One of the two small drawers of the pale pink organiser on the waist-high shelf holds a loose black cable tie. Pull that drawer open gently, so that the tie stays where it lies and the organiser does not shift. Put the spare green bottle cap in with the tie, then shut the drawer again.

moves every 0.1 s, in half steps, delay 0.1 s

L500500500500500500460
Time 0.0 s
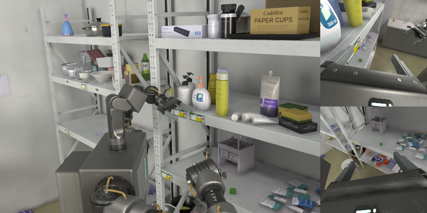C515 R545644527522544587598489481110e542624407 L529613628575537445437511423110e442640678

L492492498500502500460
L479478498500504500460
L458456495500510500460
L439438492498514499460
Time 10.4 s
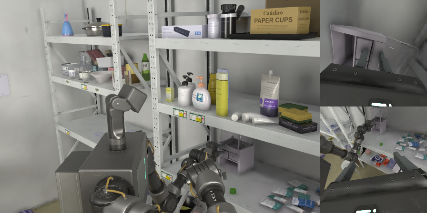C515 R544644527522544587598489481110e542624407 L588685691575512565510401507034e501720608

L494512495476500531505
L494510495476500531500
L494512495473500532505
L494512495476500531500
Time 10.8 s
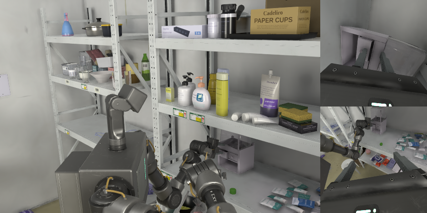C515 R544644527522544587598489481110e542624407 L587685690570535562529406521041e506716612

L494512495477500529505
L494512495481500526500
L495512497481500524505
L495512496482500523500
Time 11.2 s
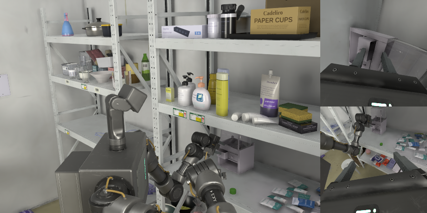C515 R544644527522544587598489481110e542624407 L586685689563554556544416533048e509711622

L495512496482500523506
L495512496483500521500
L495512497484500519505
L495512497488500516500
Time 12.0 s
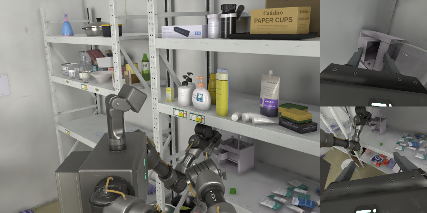C515 R544644527522544587598489481110e542624407 L583685687550574546559433544060e515704631

hold
hold
hold
L500498500501500498500
L497488496507502495490
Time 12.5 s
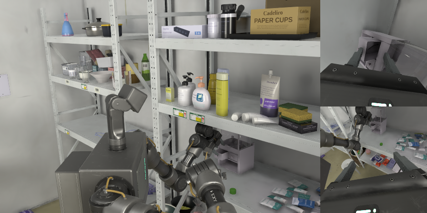C515 R544644527522544587598489481110e542624407 L583686687548575545560434545060e516703631

L486484484512508497490
L473486469516516503492
L476498453519526511500
L492510443519532516500
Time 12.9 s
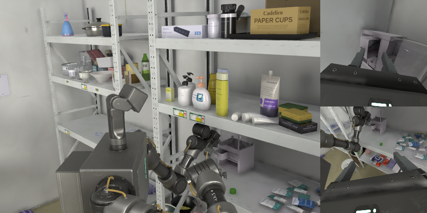C515 R545644527522544587598489481110e542624407 L580683684552571547563430535051e514705629

L503518439519534516500
L507520441519532516500
L504520442519532516500
L502518441521532517500
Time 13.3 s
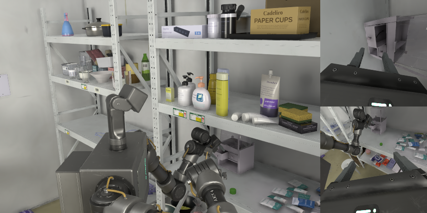C515 R545644527522544587598489481110e542624407 L580686672555570545575435510052e512710622

L503518439519534516500
L505518440520534514500
L505518440520534514500
L505520440519534516500
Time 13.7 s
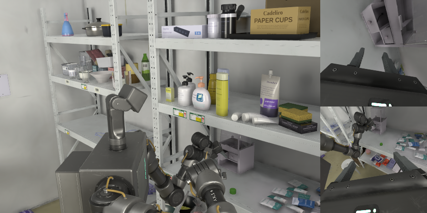C515 R545644527522544587598489481110e542624407 L581690660558570542581444483052e510714616

L502518441519532516500
L502520441519532516500
L502520441519532516500
L505518440519534516500
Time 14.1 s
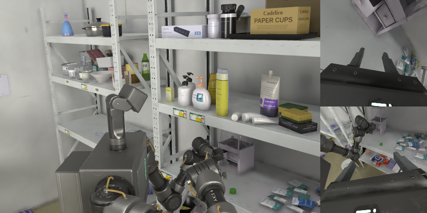C515 R545644527522544587598489481110e542624407 L581694648559571539580457458052e506717610

L505518440519534516500
L502520441519534516500
L502520441519534516500
L502518441520532514500
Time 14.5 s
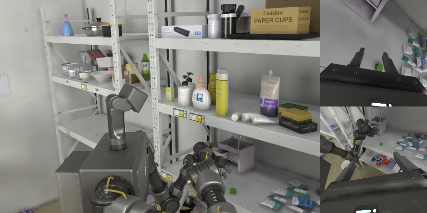C515 R545644527522544587598489481110e542624407 L582698637559573535571472436052e504719606

L503518439520532514500
L502520441519532516500
L503518444517532515500
L502516445517530515500
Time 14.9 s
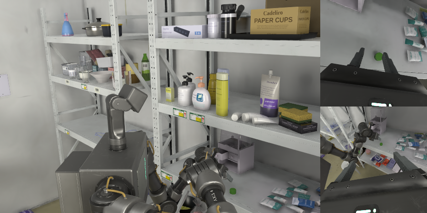C515 R545644527522544587598489481110e542624407 L582701625559574532557489419052e501720604

L501512458513524511500
L501510471510518507500
L501506485
hold
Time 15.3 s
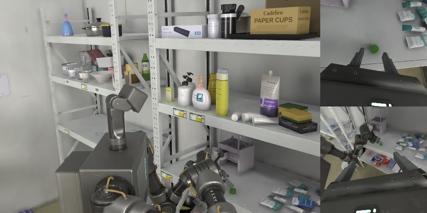C515 R545644527522544587598489481110e542624407 L582704617559575529545500410052e500721602

L500500500
hold
hold
L509510504500500500497
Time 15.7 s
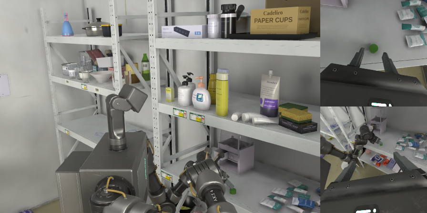C515 R545644527522544587598489481110e542624407 L582704617559575529544500410052e500721602

L521522508
L527532513
L527534513
L523530511
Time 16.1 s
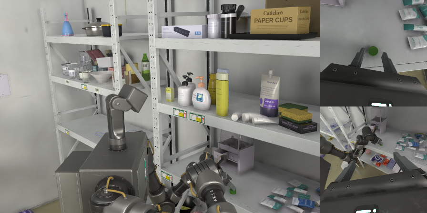C515 R545644527522544587598489481110e542624407 L586708619559575529544500410049e499721604

L518522509
L511512505
hold
hold
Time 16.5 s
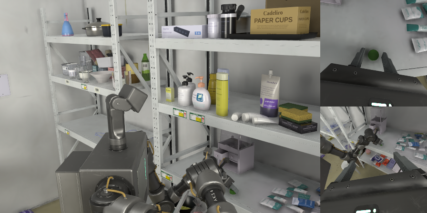C515 R545644527522544587598489481110e542624407 L589712620559575529544500410049e498721607

L500500500500500500478
hold
hold
hold
hold
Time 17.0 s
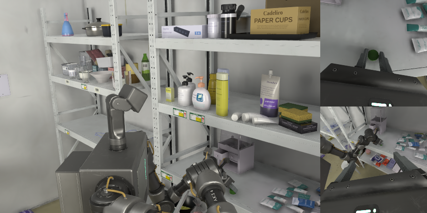C515 R545644527522544587598489481110e542624407 L589712620559575529544500410031e498721607

hold
L498500499500500500495
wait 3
L501482503
L501464507500498500500
L500444527502494496500
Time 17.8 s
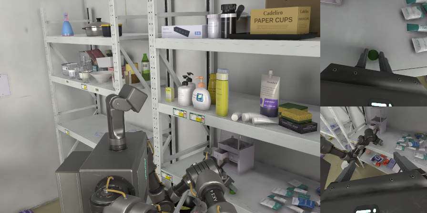C515 R545644527522544587598489481110e542624407 L589712620559575529544500410031e499721606

L500434549504488495500
L499424571505482494500
L498420581506480492500
L496422585506478492500
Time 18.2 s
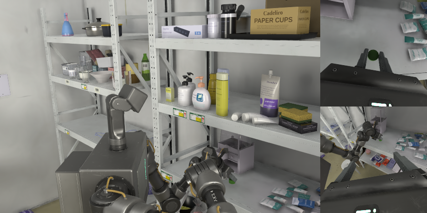C515 R545644527522544587598489481110e542624407 L589699629559573535551501414031e507717608

L496424585506480492500
L493434592506482492500
L487450599505484494500
L482468605504488495500
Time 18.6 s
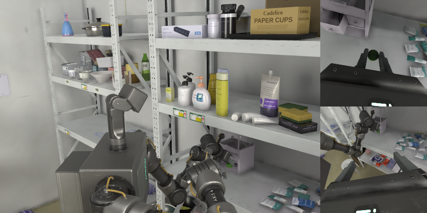C515 R545644527522544587598489481110e542624407 L589685646557568545562500421031e514711617

L478482609504490495500
L476494608
L475498606504494497500
L477502602503494499500
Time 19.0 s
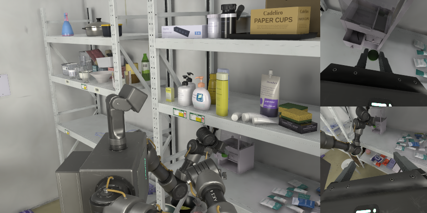C515 R545644527522544587598489481110e542624407 L585680667556566550567500425031e515708623

L484502592503494499500
L496504572501496498500e511488510
L506504547e513490506
L508502520e507494504
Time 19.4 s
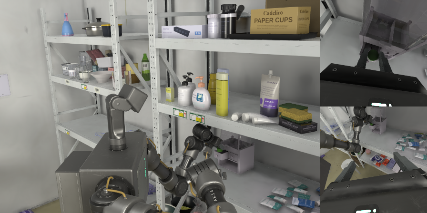C515 R545644527522544587598489481110e542624407 L582681685555565553569500428031e516706625

L505500504e501498503
hold
hold
hold
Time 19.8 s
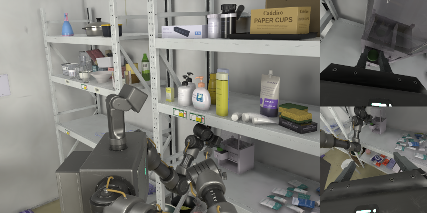C515 R545644527522544587598489481110e542624407 L584681688555564553569500428031e517705626

L503504504499502502500
L505508504496502505500
L506516505494504508500e524488492
L506522505491504509500e529486490
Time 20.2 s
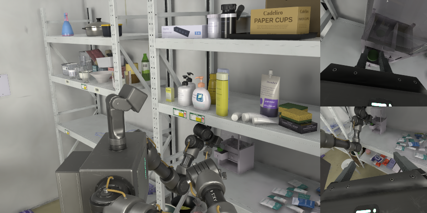C515 R545644527522544587598489481110e542624407 L584682688555566552569500427031e518705626

L505526503490504511500
L502530501489504513500
L500530500490506511500
L500528500491506509500e521490488
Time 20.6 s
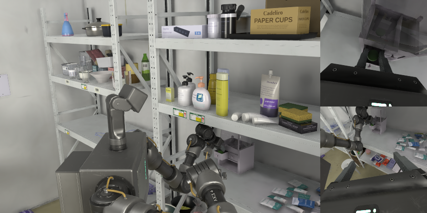C515 R545644527522544587598489481110e542624407 L585687689551573546567501425031e522703624

L501522498492504507500
L500514500495502506510
L500508500496502505506
hold
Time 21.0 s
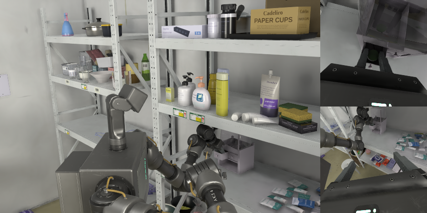C515 R545644527522544587598489481110e542624407 L585691689548578541564500423031e525701623

L498500499500500500500
hold
hold
hold
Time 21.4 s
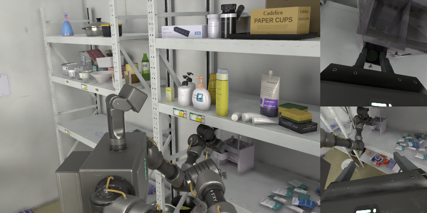C515 R545644527522544587598489481110e542624407 L585692689548578540564500423037e526701623

L498492499504500495500
L496484498507500490500e507502486
L495472497512502484500e511504472
L493464492516502481500e515506465
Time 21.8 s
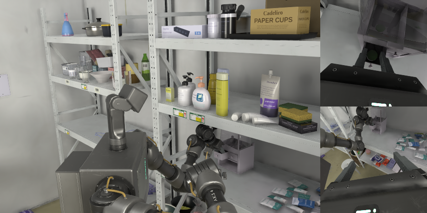C515 R545644527522544587598489481110e542624407 L585690689551575542564500423037e526702621

L479468483515500483500e513510455
L467478473511498487493e512512448
L459496466506496492500e503516444
L459516466504496497500
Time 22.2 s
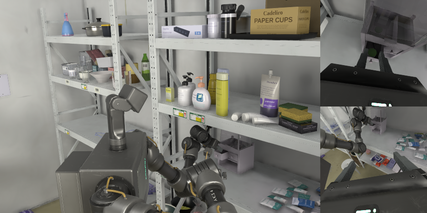C515 R545644527522544587598489481110e542624407 L580684685559565549564500423030e529703613

L472536480
L491548496
L505544507
L513532511
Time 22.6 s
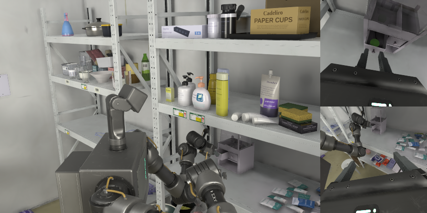C515 R545644527522544587598489481110e542624407 L576691681558564550565500424030e525708606

L512514508
hold
hold
L500500500500498500470
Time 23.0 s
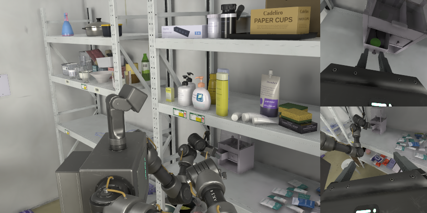C515 R545644527522544587598489481110e542624407 L577694683558564550565500424030e520711609

L500500500
L499500502500500500500
hold
hold
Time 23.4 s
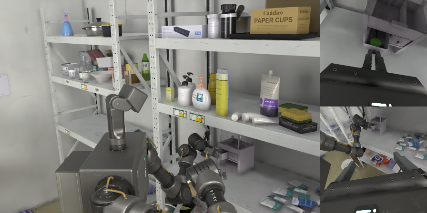C515 R544644527522544587598489481110e542624407 L577694683558564550565500424011e519711610

hold
hold
hold
L500506500
L502510501
